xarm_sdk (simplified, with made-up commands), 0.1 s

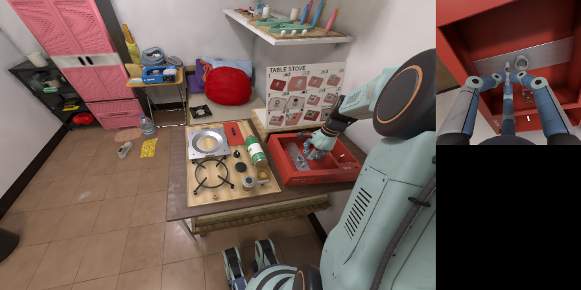R 362 -294 89, 0 2 -100, 61 -79 -2, 7, tips 0 -13 146, 9 5 146, -10 5 146. Base. Camera 58 193 610, 65 -14 -74, -21 -98 0
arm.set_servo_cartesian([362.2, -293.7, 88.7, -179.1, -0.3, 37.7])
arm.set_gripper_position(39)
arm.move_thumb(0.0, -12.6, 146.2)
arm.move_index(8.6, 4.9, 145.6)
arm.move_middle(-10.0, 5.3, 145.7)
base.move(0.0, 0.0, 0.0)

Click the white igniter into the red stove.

arm.set_servo_cartesian([362.0, -293.6, 81.8, -179.5, -0.3, 37.8])
arm.set_gripper_position(0)
arm.move_thumb(0.0, -1.3, 140.6)
arm.move_index(-0.4, -4.1, 139.6)
arm.move_middle(-1.0, -3.7, 139.7)
base.move(-0.2, 0.0, 0.0)
